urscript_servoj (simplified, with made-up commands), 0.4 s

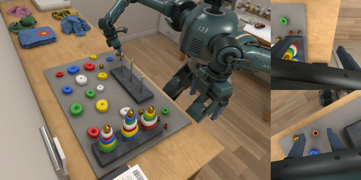R joints 106 50 -118 97 -64 90 -136, 396 -264 70, -40 2 -92, 5 100 0, 53. L joints 7 110 13 121 117 -97 34, 312 369 239, 0 0 -100, 0 100 0, 110. Torso joints 317. Base. Camera 716 672 700, -31 -65 -69, -93 37 6
right: servoj([1.8559, 0.8672, -2.0629, 1.7005, -1.1188, 1.5732, -2.3686])
right: rq_move(133)
left: servoj([0.1248, 1.9112, 0.2355, 2.1130, 2.0503, -1.6903, 0.5906])
left: rq_move(0)
set_torso([0.317])
set_base([0.000, 0.000, 0.0000])

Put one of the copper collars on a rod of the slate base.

right: servoj([1.8485, 0.8639, -2.0626, 1.6956, -1.1180, 1.5724, -2.3718])
right: rq_move(188)
